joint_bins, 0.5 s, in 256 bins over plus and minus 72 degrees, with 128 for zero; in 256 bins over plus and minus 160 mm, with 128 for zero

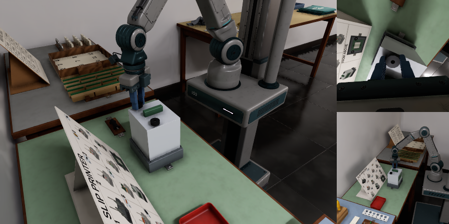R joints 20 23 25 112 -13 48 -102, 514 8 195, 0 0 -100, -91 -41 0, 28. Torso joints 494. Base. Camera 853 615 610, -51 -66 -55, -78 62 -2

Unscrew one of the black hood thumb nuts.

143 132 146 128 118 130 71 101 128 128 128 128
